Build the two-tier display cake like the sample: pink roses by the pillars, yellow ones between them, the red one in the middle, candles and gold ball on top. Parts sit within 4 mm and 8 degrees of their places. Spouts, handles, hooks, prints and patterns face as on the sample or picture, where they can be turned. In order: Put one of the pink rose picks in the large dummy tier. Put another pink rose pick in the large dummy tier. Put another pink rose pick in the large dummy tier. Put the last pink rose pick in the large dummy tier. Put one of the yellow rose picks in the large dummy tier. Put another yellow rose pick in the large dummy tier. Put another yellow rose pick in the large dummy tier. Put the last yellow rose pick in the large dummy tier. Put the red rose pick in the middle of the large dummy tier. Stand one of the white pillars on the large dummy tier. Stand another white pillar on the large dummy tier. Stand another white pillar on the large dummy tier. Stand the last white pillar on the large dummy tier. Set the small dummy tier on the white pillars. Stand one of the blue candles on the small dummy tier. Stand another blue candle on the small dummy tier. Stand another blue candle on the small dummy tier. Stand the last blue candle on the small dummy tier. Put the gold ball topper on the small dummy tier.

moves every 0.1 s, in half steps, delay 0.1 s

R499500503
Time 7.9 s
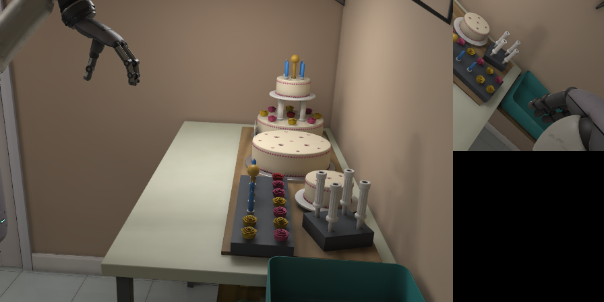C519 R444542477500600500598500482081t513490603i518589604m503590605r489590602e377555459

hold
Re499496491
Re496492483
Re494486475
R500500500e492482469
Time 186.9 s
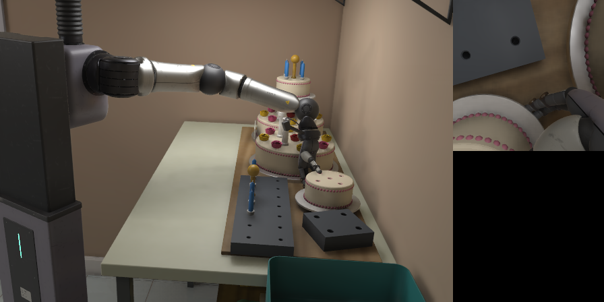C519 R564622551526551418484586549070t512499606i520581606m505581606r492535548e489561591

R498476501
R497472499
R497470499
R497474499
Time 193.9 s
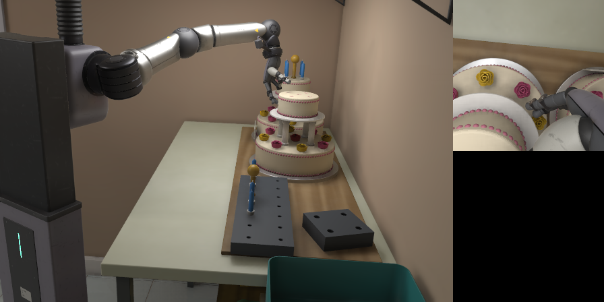C519 R545572621550561438463579549081t512492604i520586605m505587606r492535551e467536608

R493358481526536486500t500499500m501501500r500499504e503436472
R489356467531544482500e491432475
R480394442535548485500e456440495
R469444418535550485500
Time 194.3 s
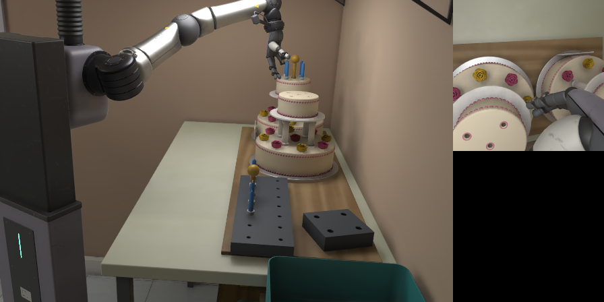C519 R543551617542567438483572567081t512491604i520587605m506588606r492534555e466526604

R462496399537552488500
R457540387542556488500
R457574383547560489500t500508501i500491501m500493500e431492522
R458596382551564491500t500512501i500486501m500489500e451498517
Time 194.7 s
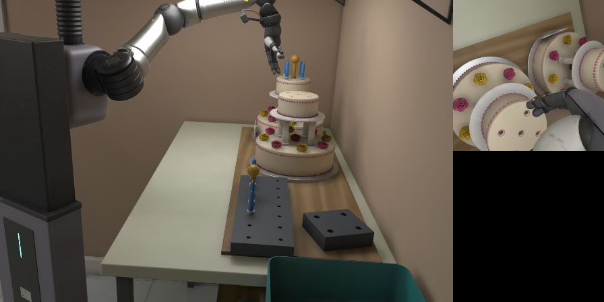C519 R537554600529578445510554583081t512493604i520585605m506586606r492534555e453521608

R459608384554564496500t500513500i500488500m500489499e477498508
R460614385554564499500t500510500i500490500m500489500e500492496
R460618388554562503500t500510500i500490500m500488500e524488485
R461620390554558506500t500513500i500489500m500488500e549488473
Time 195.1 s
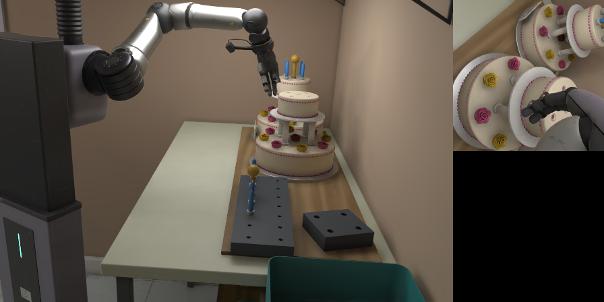C519 R531573582514592464542527587050t512508605i520569606m506571605r492534555e451520608

R462620396552554507500t500512500i500489500m500488500e574490463
R465620399548548508500t500510500i500494500m500495500e592494451
R468614412540540508500t500503500i500495500m500495500e600502441
R472604426533530507500t500501500m500498500e597512441
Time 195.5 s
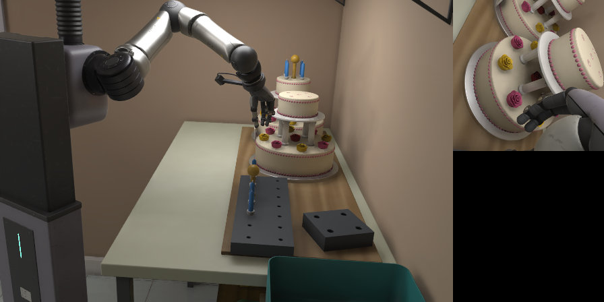C519 R525593567503599489564506576028t512519605i520559606m506561605r492534555e465519601

R479588445523522507500t501508498i500494499m500494499r500500499e582520450
R485568465t500502500i500499500m500498500r500499500e560524464
R491546482506506501500e538520481
R494526494i500502500r500500501
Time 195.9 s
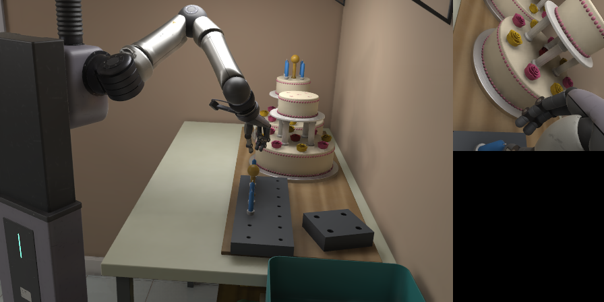C519 R522606559500600500571500570022t513522605i520556606m506557605r492534555e476522595

hold
hold
hold
hold
R499514498
